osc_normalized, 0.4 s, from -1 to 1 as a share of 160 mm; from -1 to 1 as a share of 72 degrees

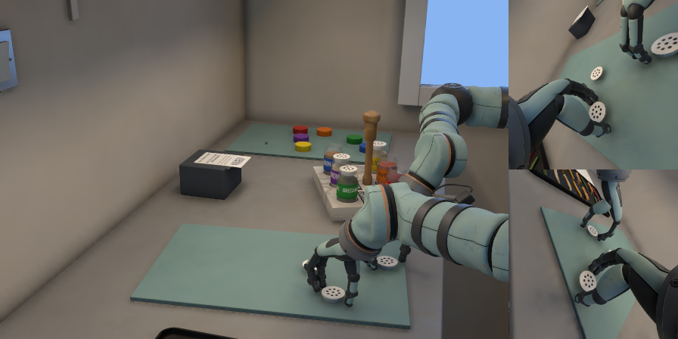R 498 131 23, 1 1 -100, 79 61 1, 48, tips 13 9 105, 20 69 106, 5 69 106. L 569 258 21, 1 -1 -100, -87 50 -1, 47, tips 12 -9 105, 21 -69 105, 6 -69 105. Base. Camera 444 1078 530, 28 -90 -35, -96 -30 -1

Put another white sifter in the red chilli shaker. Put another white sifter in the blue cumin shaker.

[0.000, 0.000, 0.000, 0.000, 0.000, 0.000, 0.00, -0.001, 0.042, 0.000, 0.000, -0.032, 0.000, 0.000, -0.030, -0.001, 0.000, 0.000, 0.000, 0.000, 0.000, 0.000, 0.08, -0.001, -0.042, -0.006, -0.006, 0.032, 0.000, 0.000, 0.032, 0.000, 0.000, 0.000, 0.000]
